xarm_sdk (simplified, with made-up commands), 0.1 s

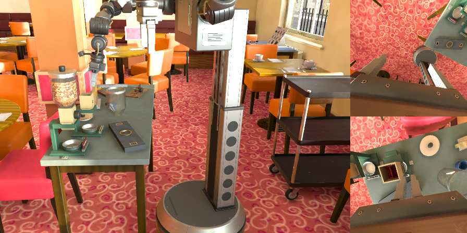R 582 -87 248, 23 -5 -97, -23 -97 0, 13. L 406 490 516, 0 0 -100, 0 -100 0, 110. Base. Camera 584 1456 668, -25 -89 -37, -96 27 1
right.set_servo_cartesian([582.2, -86.8, 247.9, -179.9, -13.4, -13.6])
right.set_gripper_position(100)
left.set_servo_cartesian([405.7, 489.7, 515.9, 179.9, 0.0, 0.0])
left.set_gripper_position(850)
base.move(0.0, 0.0, 0.0)

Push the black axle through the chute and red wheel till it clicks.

right.set_servo_cartesian([548.0, -135.6, 238.8, -179.9, -13.4, -15.1])
right.set_gripper_position(409)
left.set_servo_cartesian([405.5, 489.0, 516.2, 180.0, 0.0, 0.1])
